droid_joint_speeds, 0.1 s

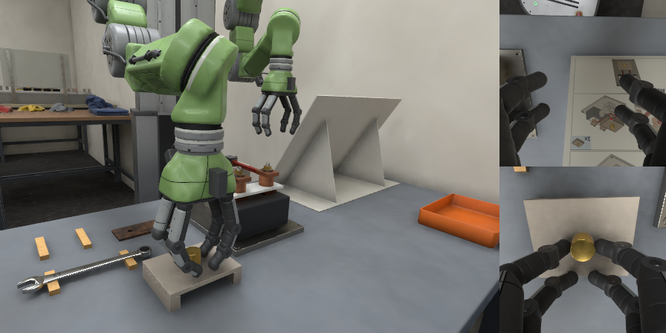R joints -6 28 8 55 144 111 48, 591 -144 44, 0 0 -100, -21 98 0, 21, tips 19 -18 147, 18 19 147, -18 13 146, -18 -13 146. L joints -6 -61 59 115 121 147 48, 259 179 169, 0 0 -100, -20 98 0, 71, tips 18 44 147, 18 -43 146, -18 -44 147, -18 44 146. Torso joints 824. Base. Camera 948 -262 271, -86 45 -25, 46 89 5

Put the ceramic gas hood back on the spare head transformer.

[0.00, -0.01, 0.01, 0.01, 0.00, 0.01, 0.00, 0.98, 0.000, 0.073, -0.037, 0.000, -0.103, -0.056, 0.000, -0.107, -0.061, 0.000, 0.102, -0.052, 0.00, 0.00, 0.00, 0.01, 0.00, 0.00, 0.01, 0.43, 0.000, 0.000, 0.000, 0.000, 0.000, 0.000, 0.000, 0.000, 0.000, 0.000, 0.000, 0.000, 0.000, 0.000, 0.000, 0.00]
